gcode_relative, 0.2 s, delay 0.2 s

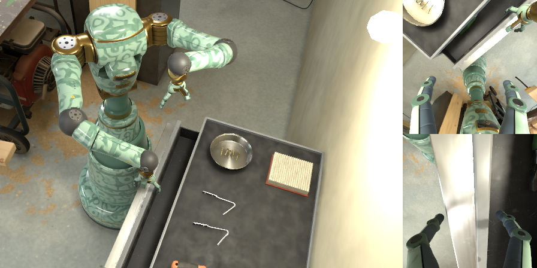R 480 -82 924, 0 0 -100, 71 71 0, 68, tips 0 -40 96, 0 39 97. L 350 73 1165, 0 0 -100, 0 -100 0, 83, tips 0 50 96, 0 -49 97. Camera 1097 -378 2196, -47 36 -80, 48 87 12

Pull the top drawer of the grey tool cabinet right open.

T1 G91 G1 X0.0 Y0.0 Z0.0 A0.0 B0.0 C0.0 S47.3
T1 M100 (thumb) 0.0 14.1 0.0
T1 M100 (index) 0.0 -11.3 0.1
